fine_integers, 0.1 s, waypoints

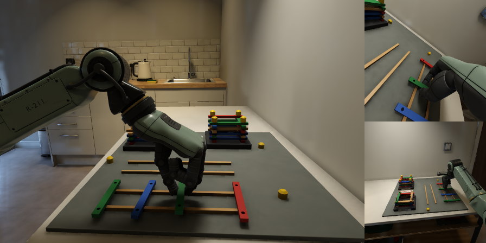R 609 36 37, 0 0 -100, 99 -16 0, 0, tips 19 42 148, 22 70 149, 8 52 81, -13 49 72. Base. Camera 605 -366 284, 2 96 -26, 100 -3 -2
60906,3599,3735,-23934,-20326,58,0,1932,4208,14828,2179,6990,14948,808,5217,8110,-1338,4916,7218,0,0,0

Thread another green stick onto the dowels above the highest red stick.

59986,6624,7735,-23927,-20335,66,33,2062,5263,14479,2325,6063,14627,807,5206,7772,-1338,5020,6895,16,0,0
